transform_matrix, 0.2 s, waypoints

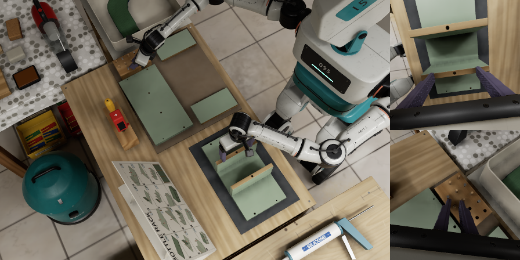R 545 -651 65, 27 -42 -87, -84 -55 0, 20. L 511 -41 127, 0 -1 -100, 98 -20 0, 108. Base. Camera 937 314 1628, -22 -32 -92, -75 66 -5
right matrix: 0.473 -0.837 0.275 0.545 -0.724 -0.547 -0.419 -0.651 0.502 -0.001 -0.865 0.065; gripper: 0.020
left matrix: 0.201 0.980 0.001 0.511 0.980 -0.201 -0.007 -0.041 -0.006 0.003 -1.000 0.127; gripper: 0.108
base: 0.000 0.000 0.000

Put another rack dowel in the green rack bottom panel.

right matrix: 0.466 -0.842 0.272 0.545 -0.732 -0.540 -0.416 -0.652 0.497 -0.005 -0.868 0.064
left matrix: 0.205 0.979 0.011 0.512 0.979 -0.205 -0.004 -0.039 -0.002 0.012 -1.000 0.123
